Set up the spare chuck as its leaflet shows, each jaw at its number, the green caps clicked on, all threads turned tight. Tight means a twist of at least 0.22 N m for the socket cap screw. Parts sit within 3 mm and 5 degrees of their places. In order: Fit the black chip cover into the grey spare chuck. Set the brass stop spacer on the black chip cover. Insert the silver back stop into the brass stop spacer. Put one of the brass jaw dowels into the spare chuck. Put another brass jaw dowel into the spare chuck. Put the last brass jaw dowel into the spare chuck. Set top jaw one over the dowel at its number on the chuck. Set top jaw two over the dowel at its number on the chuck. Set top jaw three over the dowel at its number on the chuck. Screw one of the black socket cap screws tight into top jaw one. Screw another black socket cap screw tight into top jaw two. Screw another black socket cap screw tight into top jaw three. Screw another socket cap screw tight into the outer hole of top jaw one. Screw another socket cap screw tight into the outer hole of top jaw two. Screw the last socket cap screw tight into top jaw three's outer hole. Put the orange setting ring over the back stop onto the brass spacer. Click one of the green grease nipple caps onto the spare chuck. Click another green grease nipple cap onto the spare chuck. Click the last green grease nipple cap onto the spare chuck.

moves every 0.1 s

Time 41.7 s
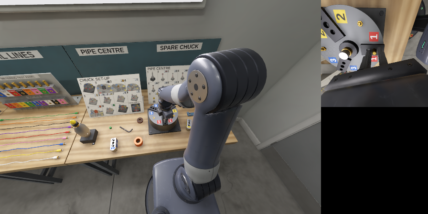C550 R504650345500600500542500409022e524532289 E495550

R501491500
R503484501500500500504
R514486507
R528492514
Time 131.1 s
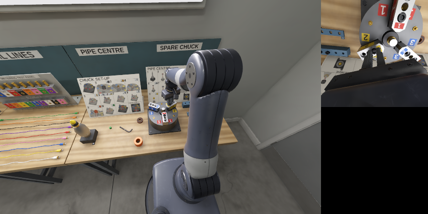C550 R513642373500600500410500456014e525537303 E495550

R501499500500513500500
hold
hold
R501499500500500500510
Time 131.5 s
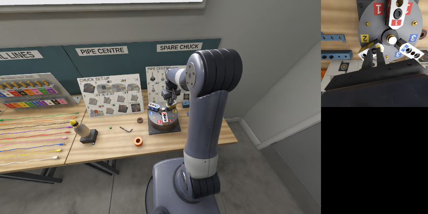C550 R513642373500600500408500461014e525537303 E495550

hold
hold
hold
R500500499500496500500
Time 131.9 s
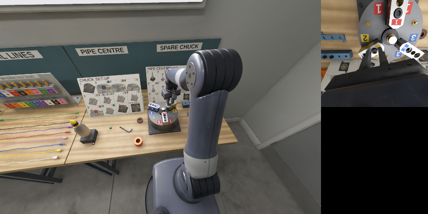C550 R513642373500600500408500460024e525537303 E495550

R500500499500476500500
R501499499500454500500
R501499499500443501500
R500499499500443501500
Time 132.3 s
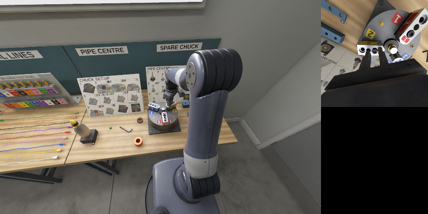C550 R513642373500600500453500412024e525537303 E495550

R500499499500442501500
R501499499500442500500
R501500499500443500500
R500500499500441501500
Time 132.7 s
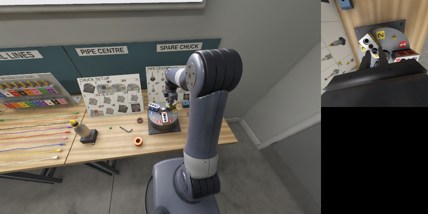C550 R513642373500600500537500407024e525537303 E495550

R500500500500441501500
R501499500500442501500
R501499499500443500500
R501499499500443500500
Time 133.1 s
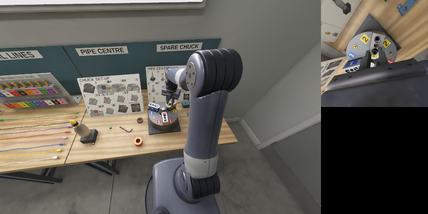C550 R513642373500600500595500469024e525537303 E495550

R500500499500442501500
R501500500500441501500
R501499499500442500500
R501499499500442500500
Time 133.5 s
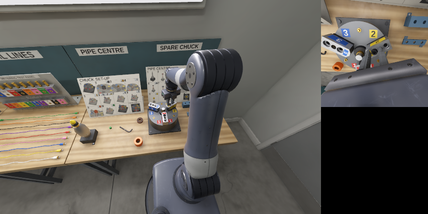C550 R513642373500600500585500553024e525537303 E495550

R500499499500442500500
R500500500500441501500
R501500500500443501500
R501499499500442500500
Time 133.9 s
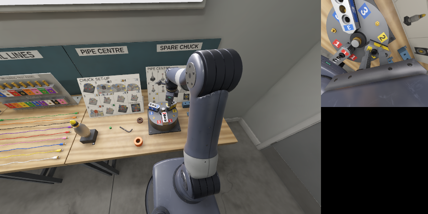C550 R513642373500600500514500599024e525537303 E495550

R501499499501442500500
R500499499500441501500
R500499499500443500500
R501500500500447500476
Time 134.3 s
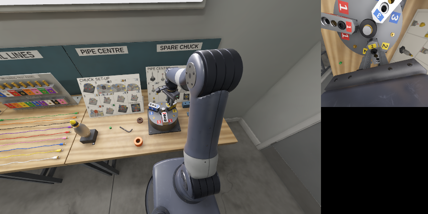C550 R513642373500600500434500575024e525537303 E495550

R501500499500466500500
hold
R500499499
R500499500500500501500
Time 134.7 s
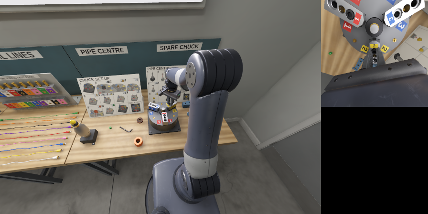C550 R513642373501600500420501560014e525537303 E495550

hold
R500499500501504500500
R500499500501524500500
R500499500500546500500
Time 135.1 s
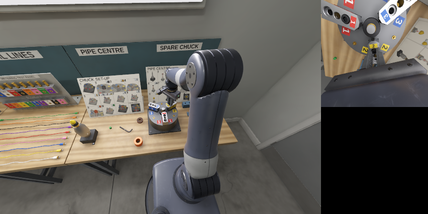C550 R513642373500600500430500571014e525537303 E495550

R500499500500557500500
R499499500500559500500
R499499500500558500500
R499499500500560500500
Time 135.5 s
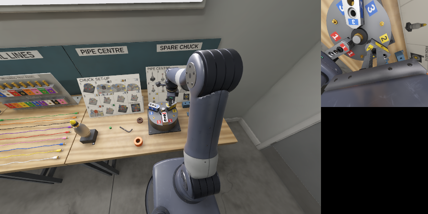C550 R513642373500600499517500598014e525537303 E495550

R499499501501559500500
R499499501501560500500
R499499501500559500500
R500499501500559500500
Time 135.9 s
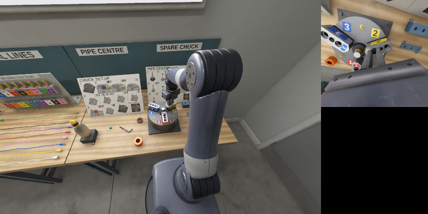C550 R513642372500600499587500549014e525537303 E495550

R500499501501558500500
R500499501501558499500
R500499501501558499500
R500499501501559500500
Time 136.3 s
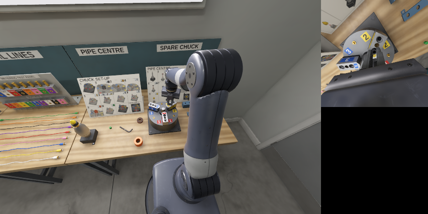C550 R513642372500600499594499466014e525537303 E495550

R500499501501559500500
R501499501501560500500
R501499501501560500500
R501499501500558500500
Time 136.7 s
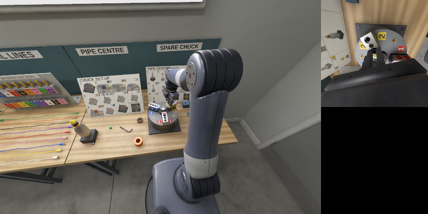C550 R513642372500600500543500410014e526537303 E495550

R501499501500559499500
R501499501500559499500
R501499501501559499500
R501499500501558499500
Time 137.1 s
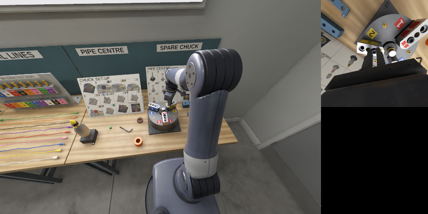C550 R513642373500600500449500414014e525537303 E495550

R501499500501558500500
R501499500500555500500
R501499500500533500500
R501499500500512500500
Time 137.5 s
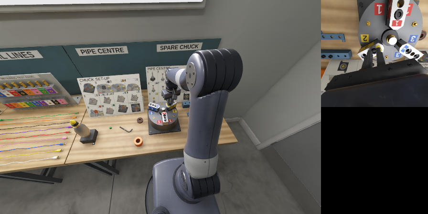C550 R513642373500600500408500460014e525537303 E495550

hold
hold
R501499500500500500510
hold
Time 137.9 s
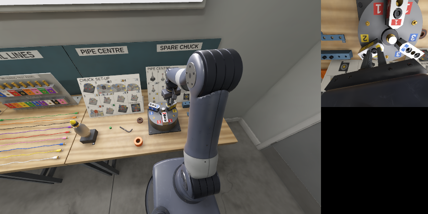C550 R513642373500600500408500461017e526537303 E495550

hold
hold
R500500499500496500500
R500500499500475500500
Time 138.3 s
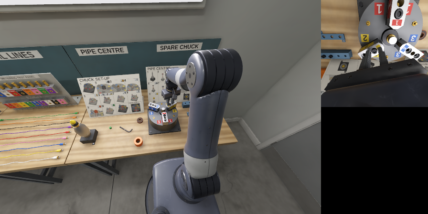C550 R513642373500600500409500459024e525537303 E495550

R500499499500453500500
R501499499500444500500
R501499499500442501500
R500499499500443501500
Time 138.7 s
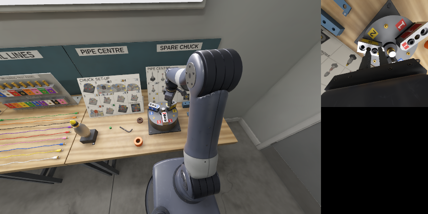C550 R513642373500600500463500407024e525537303 E495550

R500499499501442501500
R501499499501441500500
R501499499500442500500
R500500500500442500500
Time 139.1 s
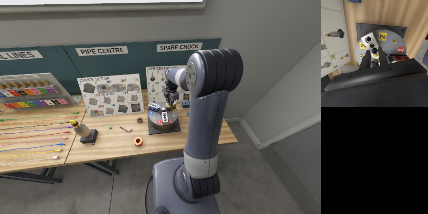C550 R513642373500600500556500417024e525537303 E495550

R500500500500441500500
R501499499500442500500
R501499499500442501500
R501500499500442501500
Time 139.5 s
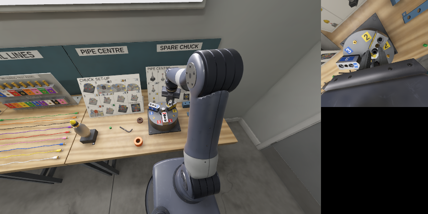C550 R513642373500600500600500490024e525537303 E495550

R501500500500442500500
R501499500500442500500
R500499499500442500500
R500500499500442500500
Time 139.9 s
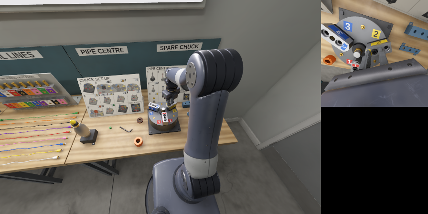C550 R513642373500600500571500570024e525537303 E495550

R501500499500442500500
R501499499500442500500
R501499499500441500500
R500499499500442501500
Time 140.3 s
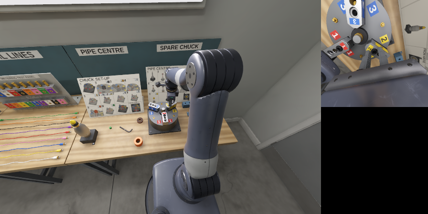C550 R513642373500600500492500600024e525537303 E495550

R500500500500442501500
R501500500500442500500
R501500499500446500476
R500499499500467500500
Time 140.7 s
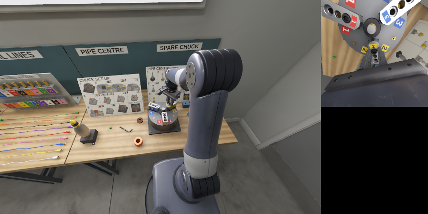C550 R513642373500600500423500564016e525537303 E495550

R501499499500488500500
R500499500
R500499500501504500500
R500499500501524500500
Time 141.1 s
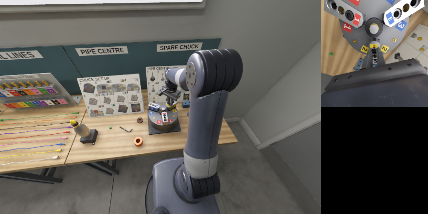C550 R513642373501600500424500565014e525537303 E495550

R500499500500546500500
R500499500500556500500
R500499500500559500500
R500499500501559500500
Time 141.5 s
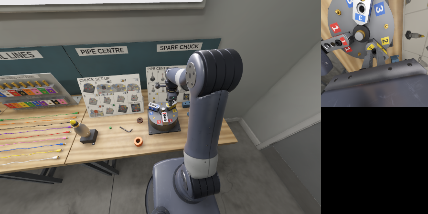C550 R513642373500600500497500600014e525537303 E495550

R500499500501558500500
R500499500500558500500
R500499500500558500500
R500499501500557500500
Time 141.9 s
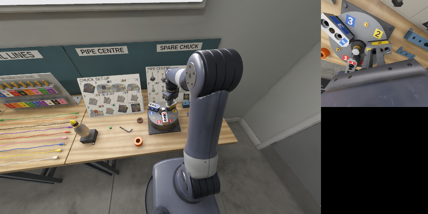C550 R513642373500600500575500566014e525537303 E495550

R500499501500557500500
R500499501501557500500
R500499501501559500500
R500499501500559500500
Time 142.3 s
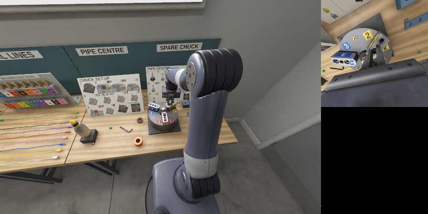C550 R513642373500600500599500486014e525537303 E495550

R500499501500559500500
R500499501501559499500
R500499501501558499500
R501499501501558500500
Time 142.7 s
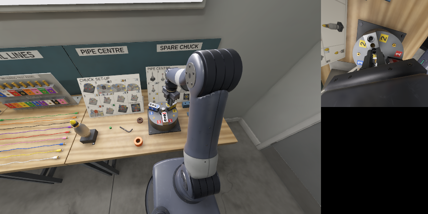C550 R513642373500600500552499415014e525537303 E495550

R501499501501559500500
R501499501500558500500
R501499500500558500500
R501499500501559499500
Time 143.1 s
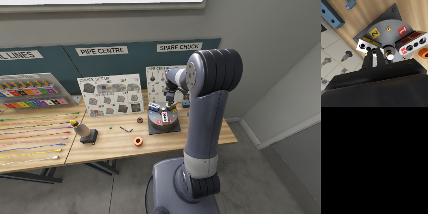C550 R513643373500600500469499405014e525537303 E495550

R501499500500559499500
R501499500500558500500
R501499500501554500500
R501499500501534500500
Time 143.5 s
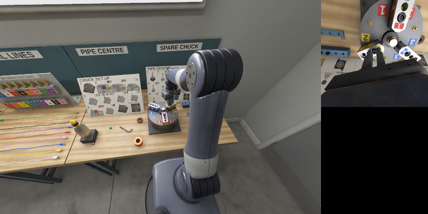C550 R513643373500600500410500457014e526537303 E495550

R500499500500512500500
hold
hold
R501499500500500500510
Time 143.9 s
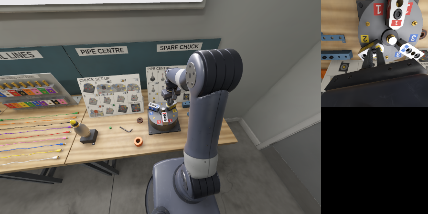C550 R513643373500600500408500461014e525537303 E495550

hold
hold
R500500499
R500500499500487500500
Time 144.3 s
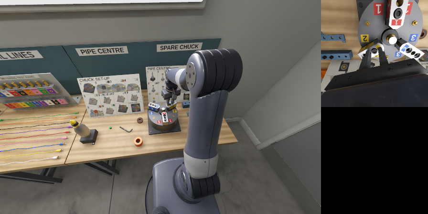C550 R513642373500600500409500459024e525537303 E495550

R500499499500465500500
R501499499500450500500
R501499499500445501500
R501499499500443501500
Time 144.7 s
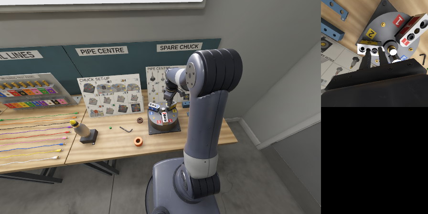C550 R513642373500600500460500409024e525537303 E495550

R501499499500444500500
R500499499500444500500
R500499499500445501500
R501499499500444501500
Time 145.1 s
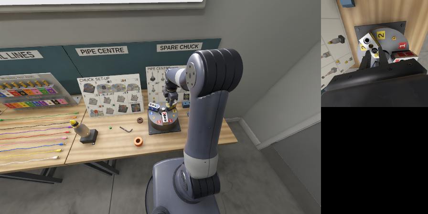C550 R513642373500600500541500409024e525537303 E495550

R501500499500444500500
R500500500500444500500
R500500500500444501500
R501499499500444501500
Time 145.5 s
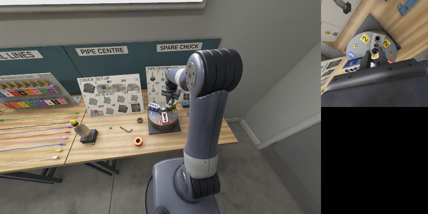C550 R513642373500600500595500469024e525537303 E495550

R501499499500444500500
R501499499500444500500
R500500499500445500500
R501500499500444501500
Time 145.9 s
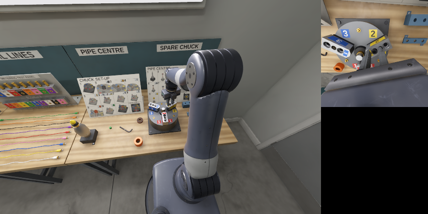C550 R513642373500600500586500551024e525537303 E495550

R501500499500444501500
R501500500500445500500
R500500500500444500500
R500499499500457500476
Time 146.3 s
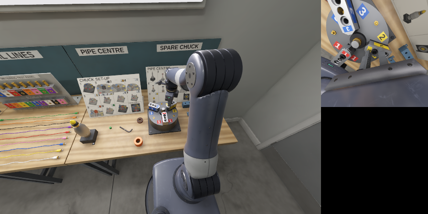C550 R513642373500600500522500597024e525537303 E495550

R501499499500480500500
hold
hold
R501500500501500500500
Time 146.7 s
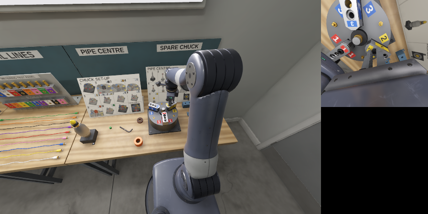C550 R513642373500600500512500599014e525537303 E495550

hold
R501500500500512500500
R501500500500535500500
R501500500500551500500
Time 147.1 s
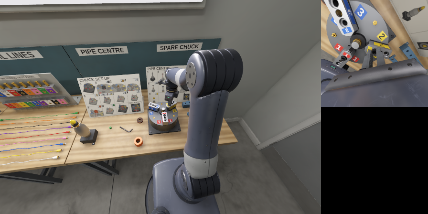C550 R513642373500600500544500590014e525537303 E495550

R501500500500555500500
R501500500500556500500
R501500500500556500500
R501500500500556499500
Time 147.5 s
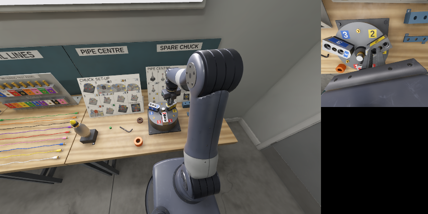C550 R513642373500600500596500527014e526537303 E495550

R501500500500556499500
R501500500500555500500
R500500500500555500500
R500500500500556500500
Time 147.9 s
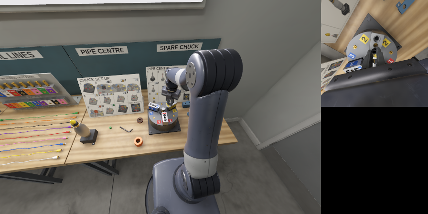C550 R513642373500600499584500446014e525537303 E495550

R500500500500556499500
R501500500500556499500
R500500500501556500500
R500500500501556500500
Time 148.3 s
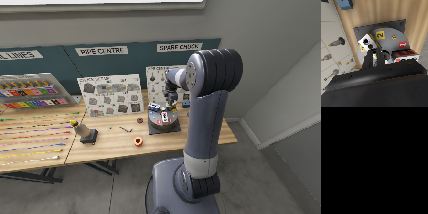C550 R513642373500600500516500401014e525537303 E495550

R500499500500555500500
R500499500500555500500
R500499500500556499500
R500499500500556499500
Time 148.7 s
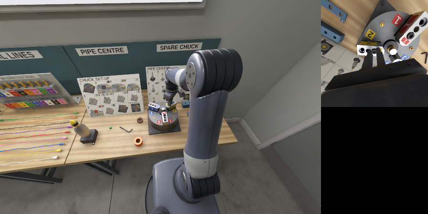C550 R513642373500600499439500421014e525537303 E495550

R500499500501556500500
R501500499501545500500
R501500499500523500500
hold
